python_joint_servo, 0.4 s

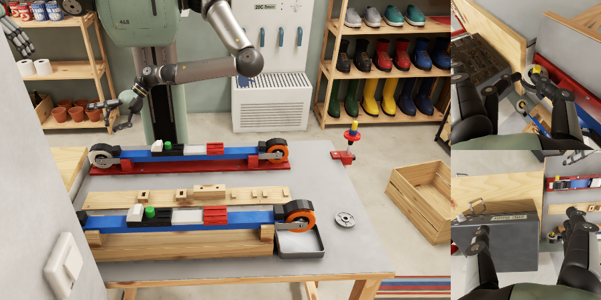R joints -24 145 35 99 -77 47 44, 502 -319 450, 0 0 -100, 0 100 0, 126, tips 0 -75 145, 23 74 147, 0 74 147, -23 74 147. L joints 58 32 -105 129 -4 -54 45, 377 -110 122, 45 -65 -62, 3 70 -71, 15, tips 0 17 145, 23 -100 131, 0 -15 147, -23 -100 132. Torso joints 832. Base. Camera 1441 266 768, -81 3 -59, 4 100 -2
right.servo_j([-0.423, 2.538, 0.615, 1.725, -1.342, 0.827, 0.768])
right.gripper.move(0.126)
right.move_thumb(0.000, -0.075, 0.145)
right.move_index(0.023, 0.074, 0.147)
right.move_middle(0.000, 0.074, 0.147)
right.move_ring(-0.023, 0.074, 0.147)
left.servo_j([1.007, 0.552, -1.825, 2.246, -0.068, -0.940, 0.784])
left.gripper.move(0.015)
left.move_thumb(0.000, 0.017, 0.145)
left.move_index(0.023, -0.100, 0.131)
left.move_middle(0.000, -0.015, 0.147)
left.move_ring(-0.023, -0.100, 0.132)
torso.move(0.832)
base.move(0.000, 0.000, 0.000)

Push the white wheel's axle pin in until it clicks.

right.servo_j([-0.423, 2.539, 0.615, 1.724, -1.343, 0.827, 0.767])
left.servo_j([1.080, 0.560, -1.717, 2.373, -0.379, -1.014, 1.076])
left.gripper.move(0.049)
left.move_thumb(0.000, 0.035, 0.145)
left.move_index(0.023, -0.103, 0.128)
left.move_middle(0.000, -0.034, 0.146)
left.move_ring(-0.023, -0.102, 0.130)
